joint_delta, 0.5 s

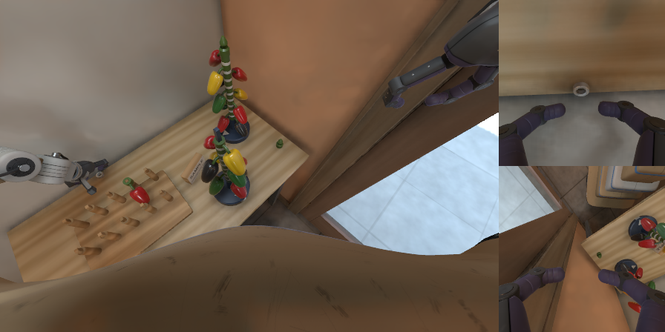R joints 158 44 -117 134 -73 41 84, 287 -279 1218, 15 0 -99, -4 100 0, 39, tips 0 -28 130, 0 27 131. L joints 65 66 -110 85 -28 -31 53, 393 565 820, 37 31 -87, -65 76 0, 38, tips 0 28 130, 0 -27 130. Torso joints 589. Base. Camera 79 -2 1438, 45 -3 -89, -6 -100 0

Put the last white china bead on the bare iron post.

R501500500499499501499501t500500500i500501500 L474442466400555546500501i500500500
